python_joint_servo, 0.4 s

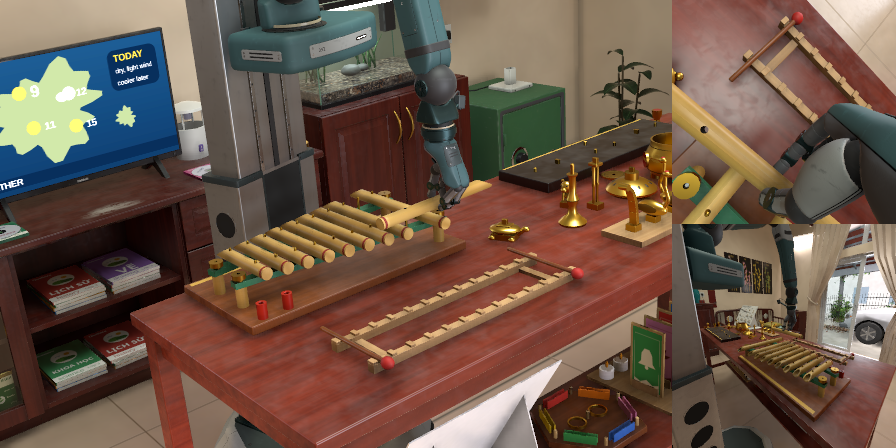R joints 13 57 109 14 1, 451 -76 925, -58 15 -80, 77 -20 -60, 8, tips 15 31 124, 16 63 125, 7 45 63. Torso joints 857. Base. Camera 1426 -1499 1551, -61 70 -36, 77 63 -10
arm.servo_j([0.232, 0.995, 1.894, 0.248, 0.026])
arm.gripper.move(0.008)
arm.move_thumb(0.015, 0.031, 0.124)
arm.move_index(0.016, 0.063, 0.125)
arm.move_middle(0.007, 0.045, 0.063)
torso.move(0.857)
base.move(0.000, 0.000, 0.000)

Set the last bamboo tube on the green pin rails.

arm.servo_j([0.198, 0.956, 2.037, 0.148, -0.401])
arm.gripper.move(0.000)
arm.move_thumb(0.017, 0.047, 0.119)
arm.move_index(0.018, 0.046, 0.119)
base.move(0.000, 0.000, -0.001)
